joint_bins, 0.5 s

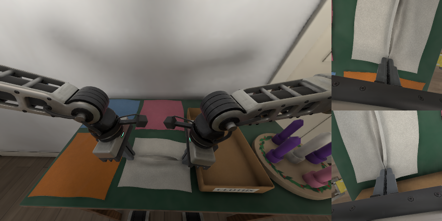R joints 96 38 -99 135 -92 72 11, 285 -64 762, 1 19 -98, 100 -7 0, 3. L joints 119 44 -124 135 -82 56 -12, 298 115 762, -2 -20 -98, -100 8 0, 3. Torso joints 226. Base. Head 0 41. Camera 124 0 1107, 75 0 -66, 0 -100 0

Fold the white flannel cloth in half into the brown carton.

148 130 145 126 161 138 122 8 147 134 145 126 161 148 117 6 128 128 128 128 128 128
